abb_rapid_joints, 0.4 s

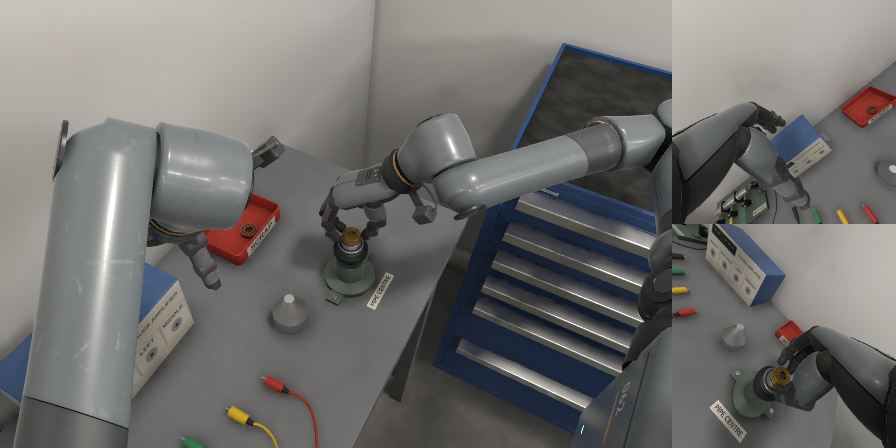R joints 27 88 -26 136 65 -60 42, 517 -223 973, 1 1 -100, 95 33 2, 28, tips 11 26 122, 26 73 125, 6 67 123, -14 43 57. L joints 96 52 -59 84 -107 89 -129, 605 41 1149, 0 0 -100, -100 0 0, 96, tips 17 13 122, 29 -106 123, 6 -107 125, -18 -107 121. Torso joints 595. Base. Camera 264 246 1633, 33 -55 -77, -85 -53 1
T_ROB_R: MoveAbsJ [27.4,87.5,-26.1,135.8,65.5,-60.0,42.3], vmax, fine, tool0;
T_ROB_R: g_MoveTo 27.6;
T_ROB_R: Set_thumb [11.3,25.9,122.3];
T_ROB_R: Set_index [25.9,73.0,124.7];
T_ROB_R: Set_middle [5.6,66.8,122.8];
T_ROB_R: Set_ring [-13.5,42.7,57.0];
T_ROB_L: MoveAbsJ [96.0,52.2,-58.7,83.8,-106.8,88.7,-129.2], vmax, fine, tool0;
T_ROB_L: g_MoveTo 96.0;
T_ROB_L: Set_thumb [16.8,12.6,122.0];
T_ROB_L: Set_index [29.1,-106.0,123.5];
T_ROB_L: Set_middle [5.6,-106.9,124.6];
T_ROB_L: Set_ring [-18.0,-107.0,121.0];
Set_torso [595.3];
Set_base [0.0,0.0,0.0];

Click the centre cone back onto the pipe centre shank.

T_ROB_R: MoveAbsJ [28.7,86.1,-27.2,135.6,64.8,-61.4,42.6], vmax, fine, tool0;
T_ROB_R: g_MoveTo 42.0;
T_ROB_R: Set_thumb [16.4,15.1,123.2];
T_ROB_R: Set_index [26.6,77.9,124.7];
T_ROB_R: Set_middle [5.6,78.3,124.6];
T_ROB_R: Set_ring [-13.4,40.2,65.1];
